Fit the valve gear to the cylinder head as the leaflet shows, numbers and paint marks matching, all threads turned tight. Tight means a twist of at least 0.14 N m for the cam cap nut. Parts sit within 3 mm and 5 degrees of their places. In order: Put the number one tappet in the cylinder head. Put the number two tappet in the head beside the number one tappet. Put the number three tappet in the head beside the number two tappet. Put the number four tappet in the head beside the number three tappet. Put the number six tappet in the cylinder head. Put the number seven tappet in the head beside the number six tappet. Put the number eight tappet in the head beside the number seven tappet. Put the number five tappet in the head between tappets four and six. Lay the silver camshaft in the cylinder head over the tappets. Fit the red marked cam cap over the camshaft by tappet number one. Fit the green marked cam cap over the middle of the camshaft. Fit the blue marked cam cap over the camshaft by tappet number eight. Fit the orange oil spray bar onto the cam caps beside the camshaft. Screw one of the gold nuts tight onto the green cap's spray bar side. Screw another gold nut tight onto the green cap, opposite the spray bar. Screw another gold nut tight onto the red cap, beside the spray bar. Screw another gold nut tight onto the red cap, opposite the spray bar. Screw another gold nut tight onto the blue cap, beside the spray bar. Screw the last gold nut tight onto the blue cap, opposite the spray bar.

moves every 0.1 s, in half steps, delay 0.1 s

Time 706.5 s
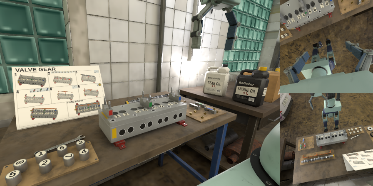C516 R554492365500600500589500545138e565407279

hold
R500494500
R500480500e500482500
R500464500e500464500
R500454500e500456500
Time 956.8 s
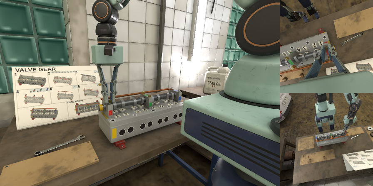C516 R469536376500600500414500449013e532405362

hold
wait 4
R500500500500548500500
R500500500500596500500
R500500500500614500500
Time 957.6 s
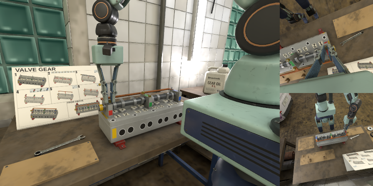C516 R469536376500600500412500453013e532405361

R500500500501616498500
R501500498501614498500
R501500498500616500500
R501500498500614500500
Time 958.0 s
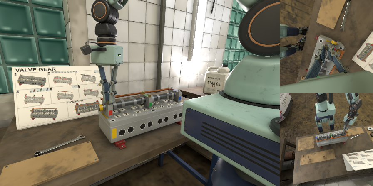C516 R469536376500600500411500546013e529404355

R501500498500614500500
R501500498500616500500
R501500498500616500500
R501500498500614500500
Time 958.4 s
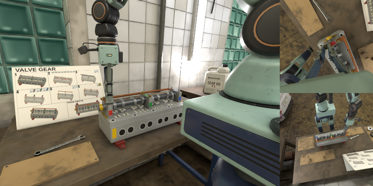C516 R469536376500600500478500598013e526404350

R501500498498614499500e485502472
R501500498498616499500
R501500498500616500500
R501500498500616500500
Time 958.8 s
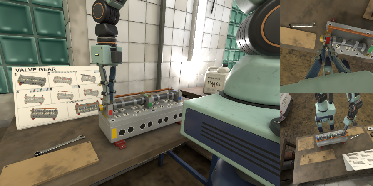C516 R469536376500600500560500580013e524404345

R501500498500616500500
R501500498498614499500
R501500498498614499500
R500502496501616498500
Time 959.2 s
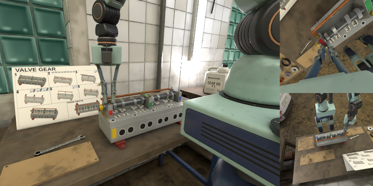C516 R469536376500600500599500516013e521405340

R500502496501616498500
R499502497500616500500e481508468
R499502497500614500500
R499502497500614500500
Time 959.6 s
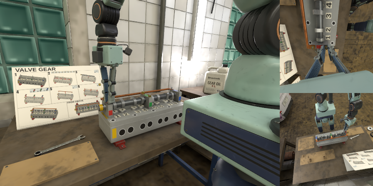C516 R469536376500600500568500427013e518406334

R499502497500608500510
R499502497500568500506
hold
hold
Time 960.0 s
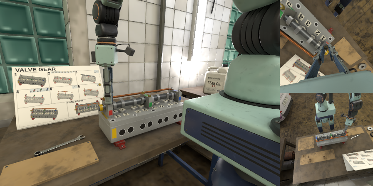C516 R469536376500600500502500400020e514408328

R502500501500492500500
R500500500500452500500
R500500500500408500500
R499498502500386500500
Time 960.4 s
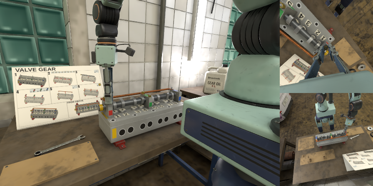C516 R469536376500600500516500401019e515407329

R500498500500382500500
R500500500500384500500
R500500500500386500500
R500500500500384500500
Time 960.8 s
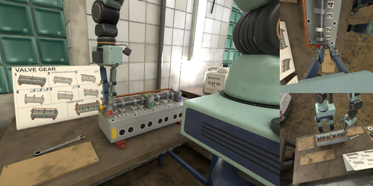C516 R469536376500600500585500448019e519405336

R500500500500384500500
R500498500500384500500
R500498500500386500500
R502500501498386499500e509498521
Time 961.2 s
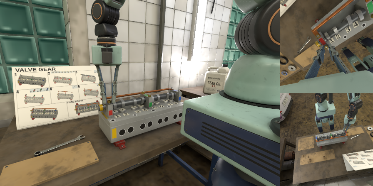C516 R469536376500600501595500532019e522404341

R500502500498386499500
R500500500500384500500
R499500502500384500500
R500500500500384500500
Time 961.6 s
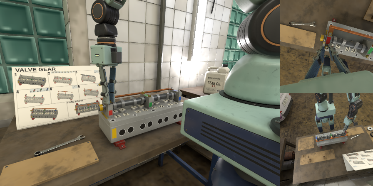C516 R469536376500600500537500593019e524404346

R500500500500386500500
R500500500500386500500
R500500500500384500500
R500500500500384500500
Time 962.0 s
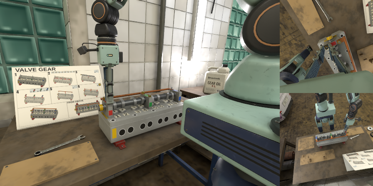C516 R469536376500600500453500588019e527404352

R502500501500386500500
R502500501500386500500
R500500500498384499500
R500500500498384499500e511506522
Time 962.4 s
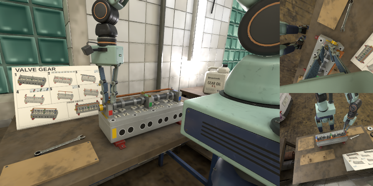C516 R469536376500600500402500520019e530405357

R500500500500392500489
R501500498500432500500
R500500500500476500500
hold
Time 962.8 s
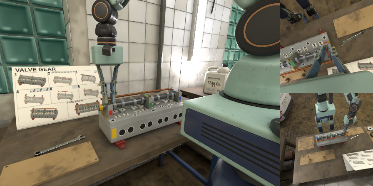C516 R469536376500600500412500453014e532406361

R500500500500508500500
R500500500500548500500
R500500500500592500500
R500500500500612500500
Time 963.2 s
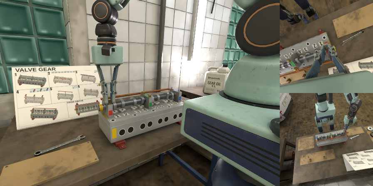C516 R469536376500600500407500462013e531405361

R500500500500616500500
R500500500500616500500
R502500501500616500500
R502500501501616498500
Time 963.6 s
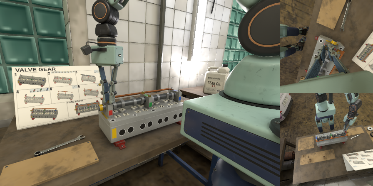C516 R469536376500600500411500545013e529405355

R502500501501616498500
R503500499501616498500
R503500499500614500500
R503500499500616500500
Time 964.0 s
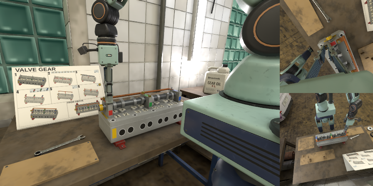C516 R469536376500600500478500598013e526404350

R503500499498614499500e484500472
R503500497498616499500
R502500496501614498500
R502500496499614497500
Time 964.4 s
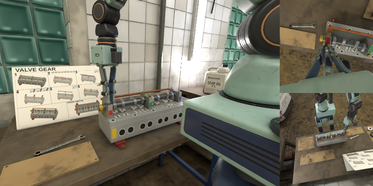C516 R469536376499600500561500580013e524404344

R502500496498616499500
R502500496500616500500
R502500496500616500500
R500500496498614499500
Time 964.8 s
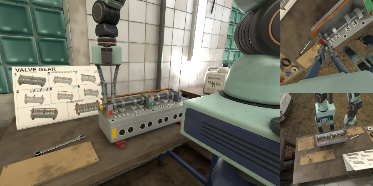C516 R469536376500600500600500505013e521405339

R500500496498616499500
R500500496500616500500
R500502496500614500500
R500502496498614499500
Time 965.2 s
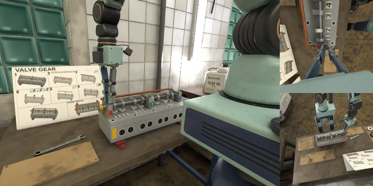C516 R469536376500600500568500426013e518406334

R499502497498608499510e478514465
R497500497500568500506
R499500497501524498500
hold
